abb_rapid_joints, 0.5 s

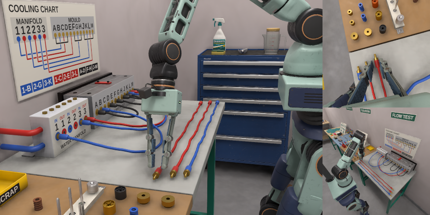R joints -9 50 34 107 -25 20 -37, 413 370 43, 0 34 -94, 100 0 0, 23. Torso joints 433. Base. Camera 185 1081 398, 28 -92 -28, -96 -28 -3
MoveAbsJ [-8.9,49.5,34.2,107.4,-25.0,19.8,-36.8], vmax, fine, tool0;
g_MoveTo 22.9;
Set_torso [432.9];
Set_base [0.0,0.0,0.0];

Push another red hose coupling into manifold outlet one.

MoveAbsJ [-10.4,51.9,32.0,106.9,-25.8,17.4,-36.2], vmax, fine, tool0;
Set_base [-0.1,0.0,0.0];
